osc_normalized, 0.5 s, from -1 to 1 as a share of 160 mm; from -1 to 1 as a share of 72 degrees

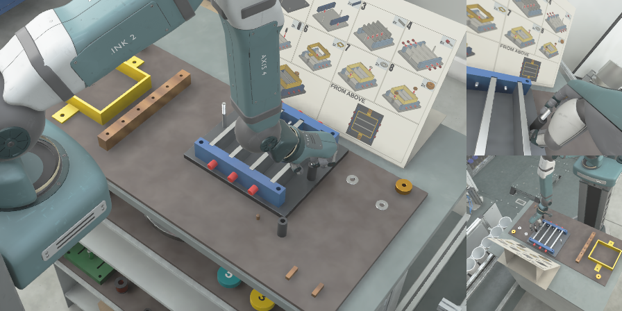R 545 -175 56, 18 13 -97, 80 -60 7, 19, tips 15 23 124, 15 71 125, 7 43 73. Base. Camera -243 -623 1079, 52 42 -74, 63 -78 0

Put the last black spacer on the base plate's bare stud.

[-0.256, -0.060, 0.322, -0.036, 0.043, 0.020, 0.59, 0.000, 0.000, 0.000, 0.000, 0.000, 0.000, -0.001, -0.001, 0.006, 0.000, 0.000, 0.000]
